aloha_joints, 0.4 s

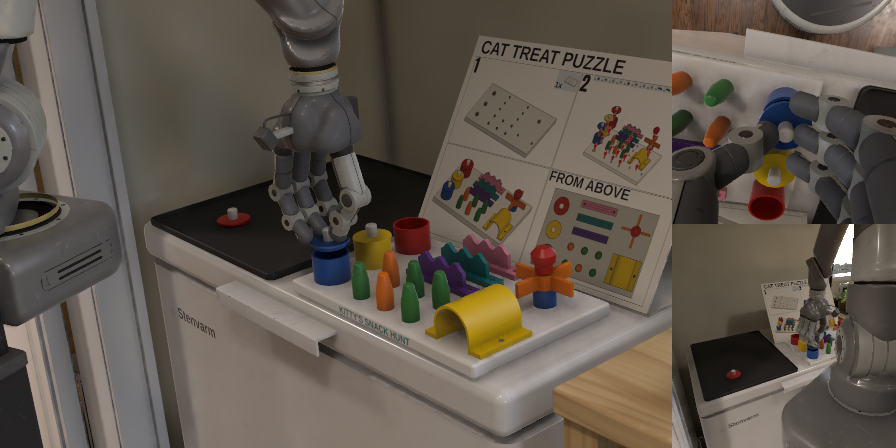R joints 50 10 8 130 -14 46 -128, 348 -260 97, 0 0 -100, 23 97 0, 11, tips 0 -16 175, 30 13 177, 0 18 178, -30 13 177. Torso joints 743. Base. Camera -756 -1031 591, 77 53 -35, 54 -84 -9
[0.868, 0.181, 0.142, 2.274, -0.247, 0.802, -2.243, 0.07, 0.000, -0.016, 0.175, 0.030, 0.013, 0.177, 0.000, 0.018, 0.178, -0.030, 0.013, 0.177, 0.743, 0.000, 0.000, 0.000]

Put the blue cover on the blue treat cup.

[0.864, 0.195, 0.142, 2.278, -0.247, 0.781, -2.228, 0.00, 0.000, -0.012, 0.173, 0.030, 0.013, 0.177, 0.000, 0.011, 0.176, -0.030, 0.014, 0.177, 0.743, 0.000, 0.000, 0.000]
